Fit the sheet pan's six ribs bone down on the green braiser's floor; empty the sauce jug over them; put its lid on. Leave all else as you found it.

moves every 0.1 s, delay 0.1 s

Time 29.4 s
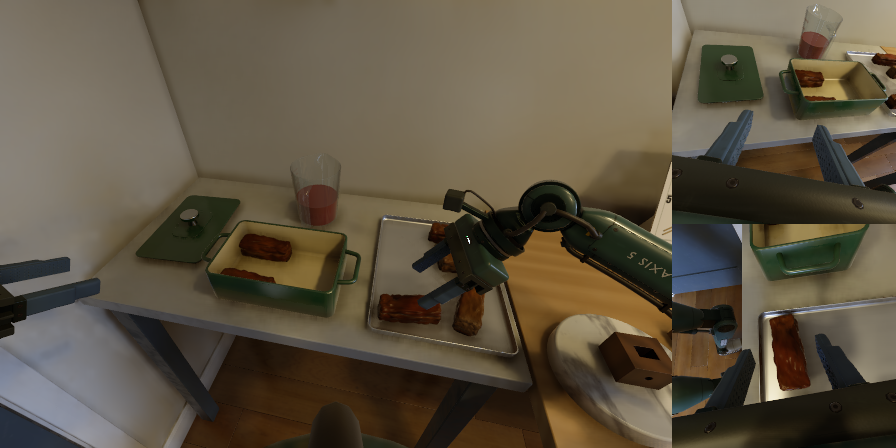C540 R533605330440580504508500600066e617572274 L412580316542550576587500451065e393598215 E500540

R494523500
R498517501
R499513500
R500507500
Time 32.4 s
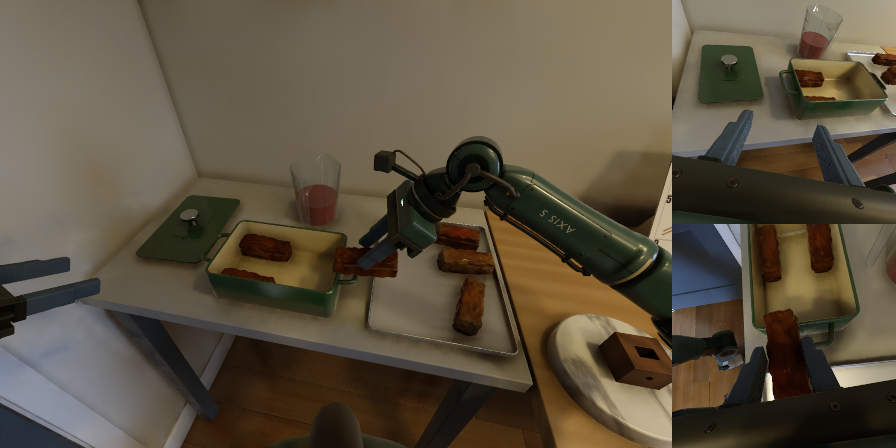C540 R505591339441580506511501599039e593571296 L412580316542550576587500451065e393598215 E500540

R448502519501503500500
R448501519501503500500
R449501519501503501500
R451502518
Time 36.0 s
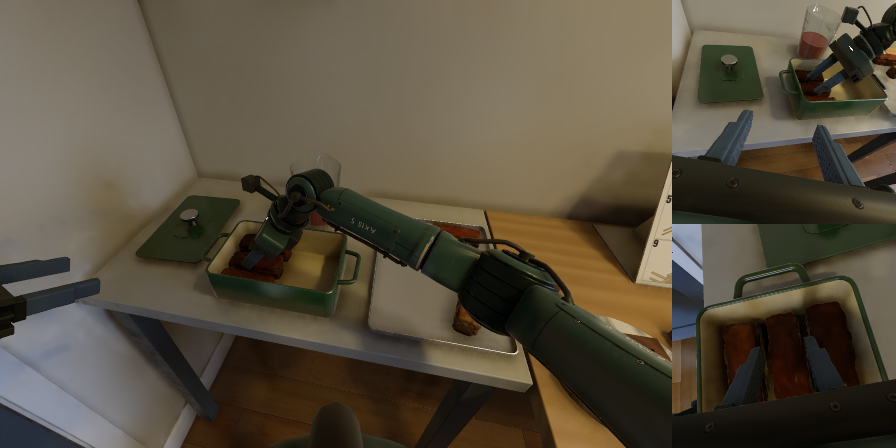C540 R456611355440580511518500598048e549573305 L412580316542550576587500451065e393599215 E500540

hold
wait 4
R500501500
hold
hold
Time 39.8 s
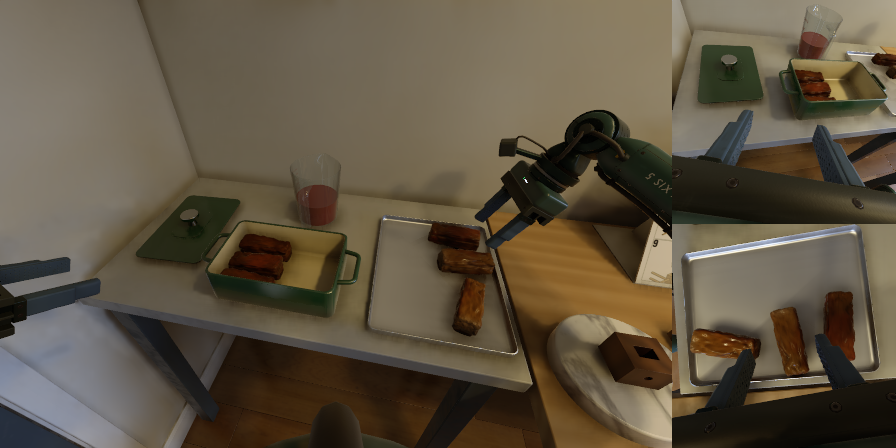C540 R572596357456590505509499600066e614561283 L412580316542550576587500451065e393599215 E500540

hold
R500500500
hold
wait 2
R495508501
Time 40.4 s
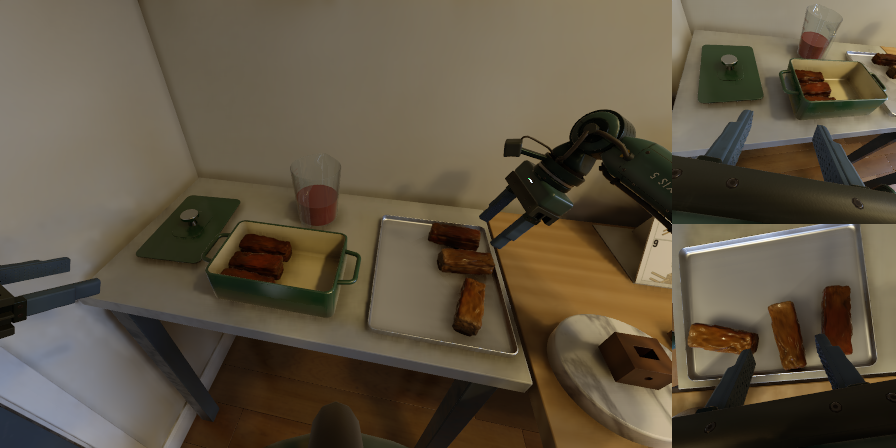C540 R572596357456590505509499600066e614560283 L412580316542550576587500451065e393599215 E500540

R491518502499499500500
R487527503
R486529503
R489527502500499500500
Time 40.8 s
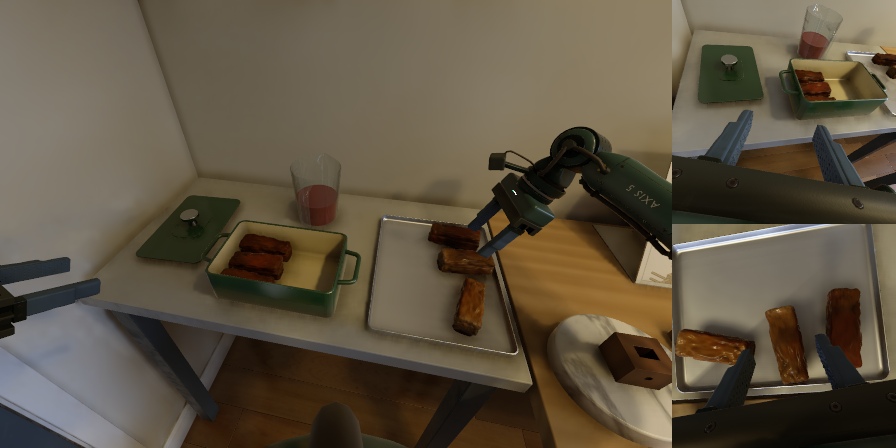C540 R568606358456590503508500600066e612564285 L412580316542550576587500451065e393599215 E500540

R494523501
R497518500
R499513500
R500507500
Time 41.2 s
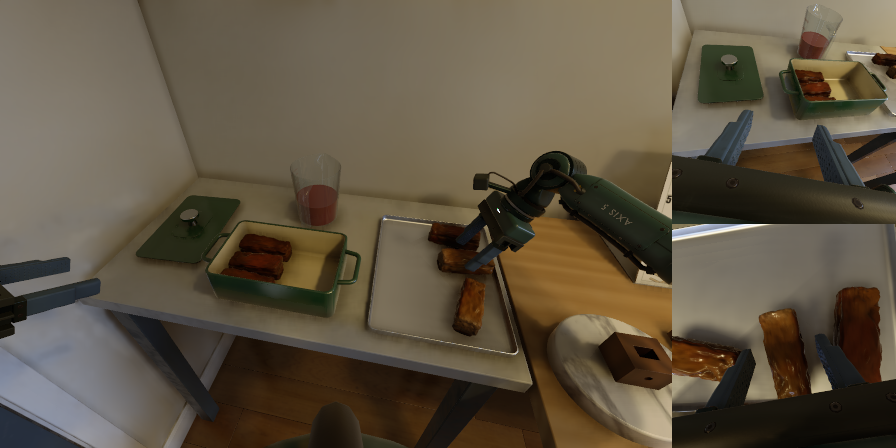C540 R566613358456590503507501600066e610567285 L412580316542550576587500451065e393599215 E500540

hold
hold
R500500500500500500460
R500500500500500500460
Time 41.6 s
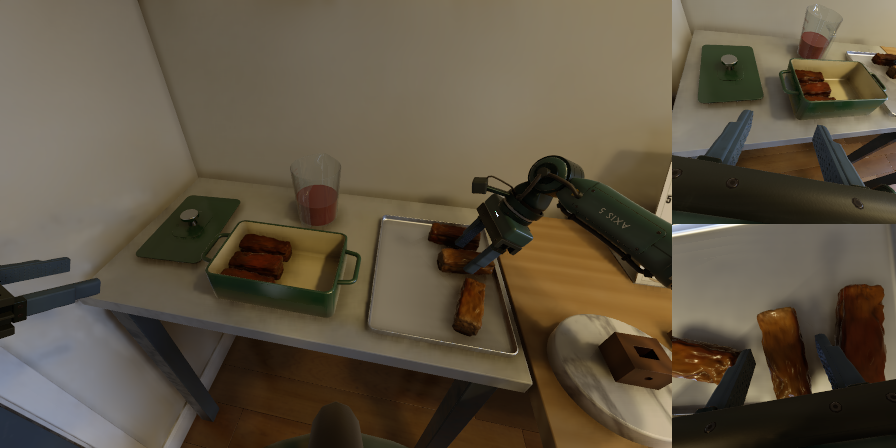C540 R566615358456590503507500600066e610568285 L412580316542550576587500451065e393599215 E500540

R500500500500500500460
R500500500500500500460
R500500500500500500460
R500500500500500500490
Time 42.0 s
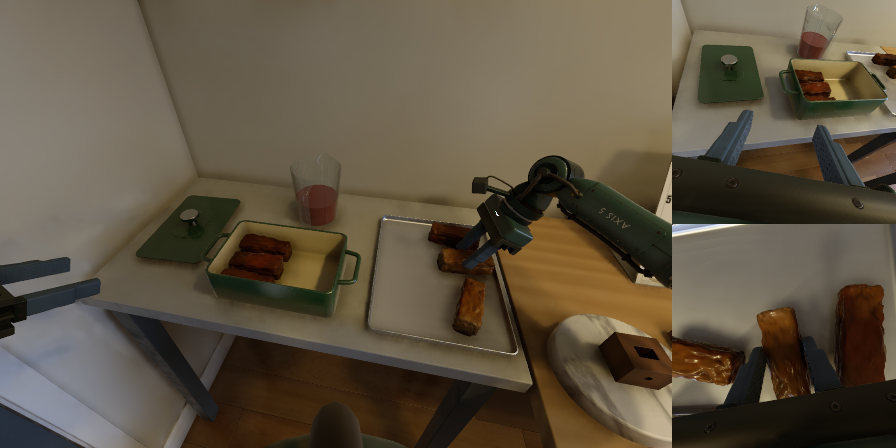C540 R566615358456590503507500600040e610568285 L412580316542550576587500451065e393599215 E500540

R500500500500500500490
R500500500500500500490
R500500500500500500490
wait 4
R500489500
R500476500
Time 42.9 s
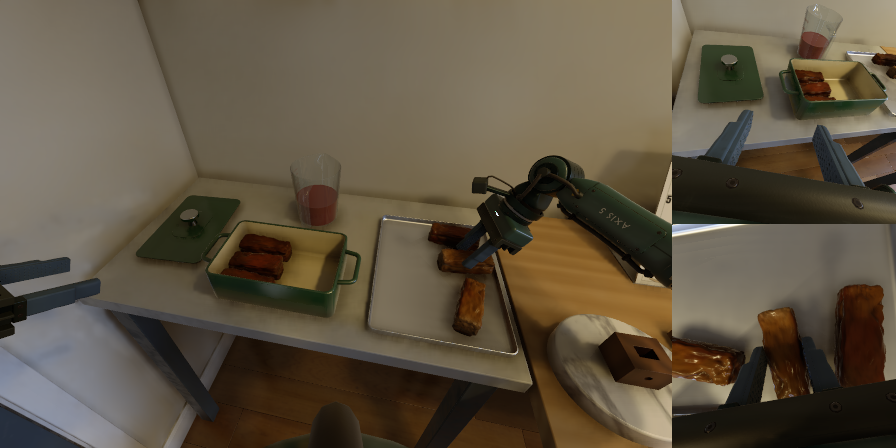C540 R566614358456590503508500600039e610568285 L412580316542550576587500451065e393599215 E500540

R499461500
R496453499
R482457498500501500500
R467470497
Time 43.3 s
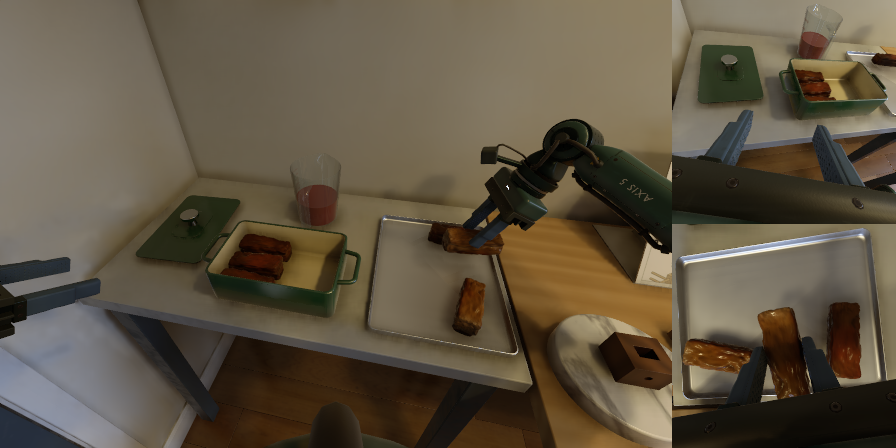C540 R562596358456590503508500600039e611561287 L412580316542550576587500451065e393599215 E500540

R455485496500501500500
R448496495500502500500
R446501495500502500500
R446501495500502501500
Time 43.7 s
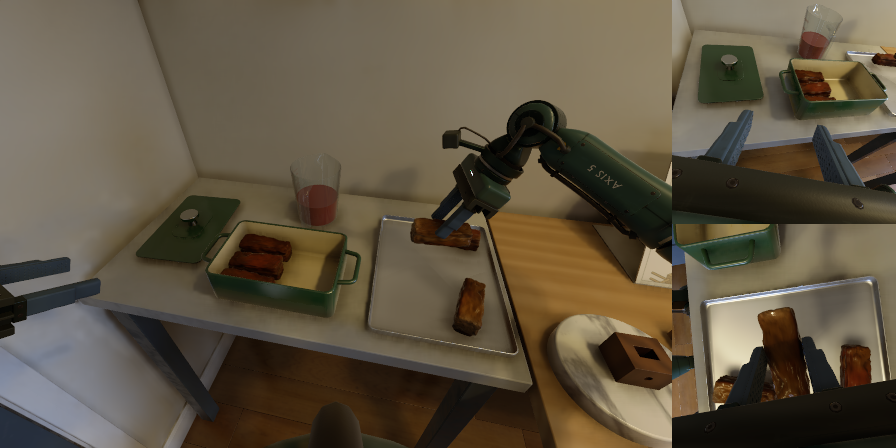C540 R541592356457590504511500599039e604562293 L412580316542550576587500451065e393599215 E500540

R446501494500502501500
R446501494500502500500
R446500495500502500500
R446501495500502500500
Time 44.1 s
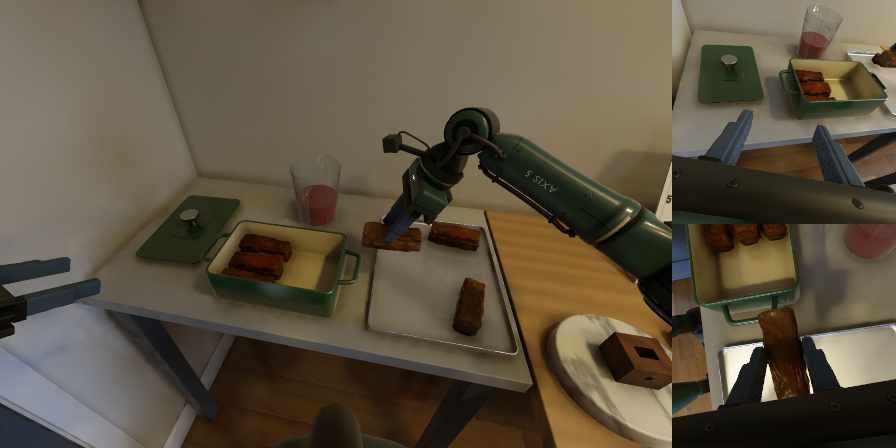C540 R520593354457590505513501599039e596563298 L412580316542550576587500451065e393599215 E500540

R446501495500502500500e464505515
R446500495501502501500
R449501495501502501500
R456501495500502500500
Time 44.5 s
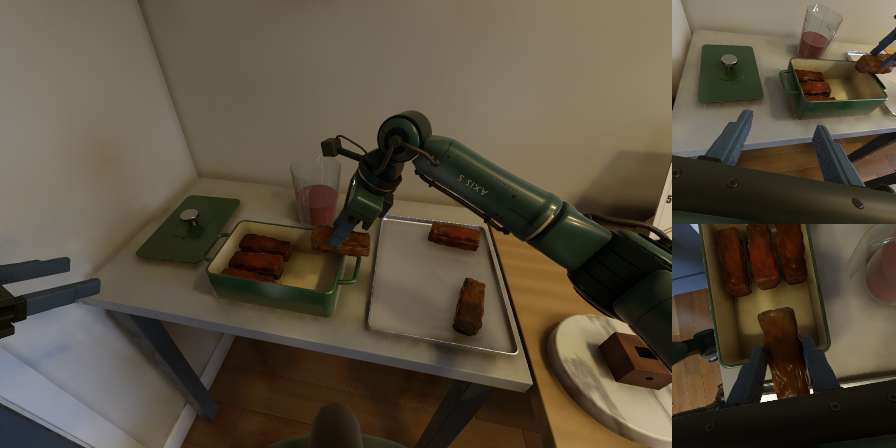C540 R494594351457590507517500599039e577565306 L412580316542550576587500451065e393599215 E500540

R467500496
R479500498500501500500
R491499500
R498499500
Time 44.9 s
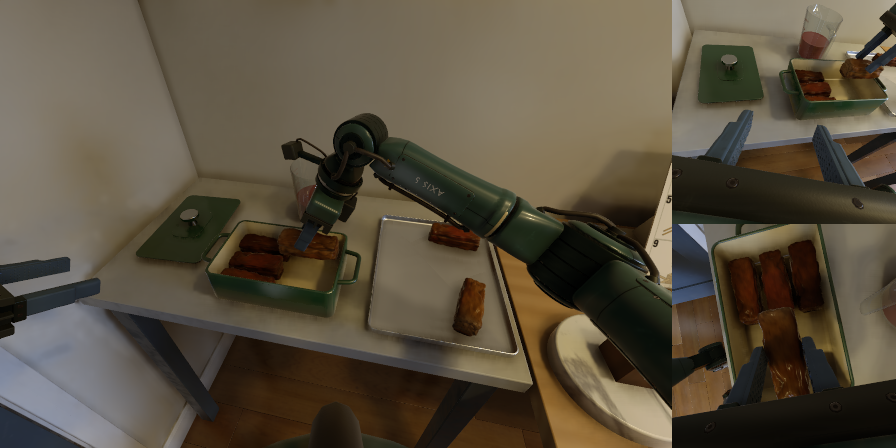C540 R484594350457590508518500598039e569564308 L412580316542550576587500451065e393599215 E500540

hold
hold
R501504502505500500500
R502509506510500499500
R503513509513500498500
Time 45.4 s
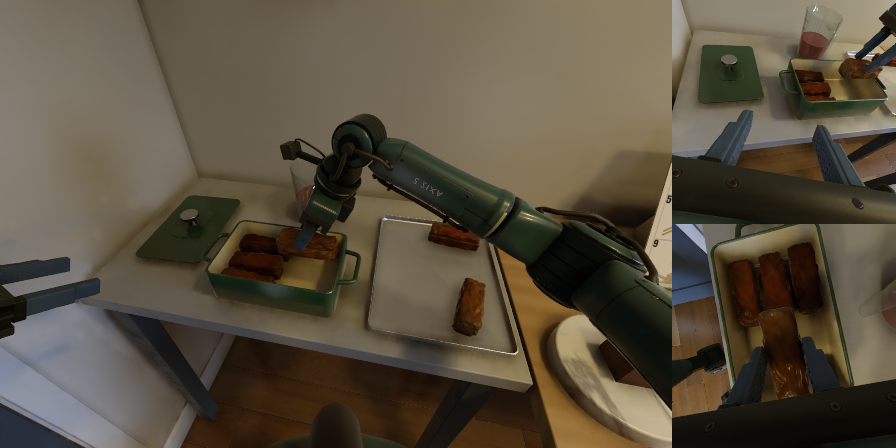C540 R484595351457590512518495598039e570565307 L412580316542550576587500451065e393599215 E500540

R504515511515500497500
R504516511517500497500
R503515510517500497500
R502515509513500498500
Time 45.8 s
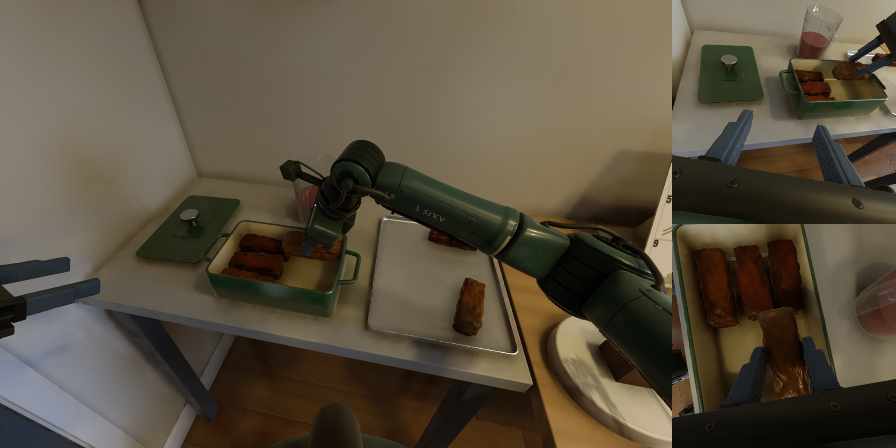C540 R485602356461586533518472594039e574568305 L412580316542550576587500451065e393599215 E500540

R502516508509500498500
R502516506506500499500
R501515504
R501513503501500500500
